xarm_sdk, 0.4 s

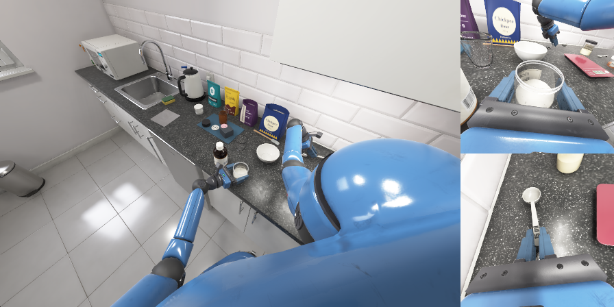R 366 -734 39, -56 -43 -71, -60 80 0, 13. L 456 -296 61, 4 -98 -19, -100 -4 0, 77. Base. Head -29 50. Camera 99 -38 724, 56 -31 -77, -48 -88 0
right.set_servo_cartesian([365.6, -734.4, 39.5, -179.7, -45.0, -143.2])
right.set_gripper_position(119)
left.set_servo_cartesian([455.8, -296.5, 61.0, -179.0, -79.0, -88.9])
left.set_gripper_position(699)
base.move(0.0, 0.0, 0.0)
head.move(-28.6, 50.0)

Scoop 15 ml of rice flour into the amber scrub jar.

right.set_servo_cartesian([405.5, -704.5, 85.0, -176.0, -47.9, -142.4])
right.set_gripper_position(0)
left.set_servo_cartesian([450.6, -291.9, 136.6, -174.5, -73.5, -93.7])
left.set_gripper_position(610)
base.move(0.1, 0.0, 0.0)
